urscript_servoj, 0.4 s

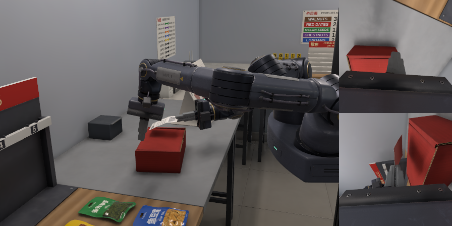R joints -60 98 -59 131 18 -86 -34, 510 -97 143, 96 26 -10, -10 1 -99, 0. L joints 19 71 68 71 -87 82 -44, 625 107 147, 21 -1 -98, 98 -2 21, 0. Torso joints 564. Base. Camera 455 1141 545, 7 -95 -29, -100 -7 -2
servoj([-1.0499, 1.7112, -1.0334, 2.2841, 0.3105, -1.5077, -0.5994]) # right
rq_move(255) # right
servoj([0.3298, 1.2423, 1.1824, 1.2397, -1.5137, 1.4378, -0.7702]) # left
rq_move(255) # left
set_torso([0.564])
set_base([0.000, 0.000, 0.0000])

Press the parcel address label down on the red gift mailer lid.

servoj([-1.0628, 1.7287, -0.9980, 2.2595, 0.3505, -1.4866, -0.6190]) # right
rq_move(254) # right
servoj([0.3642, 1.4336, 1.4548, 1.2416, -1.7846, 1.6241, -0.7685]) # left
set_torso([0.570])
set_base([0.000, 0.000, 0.0002])
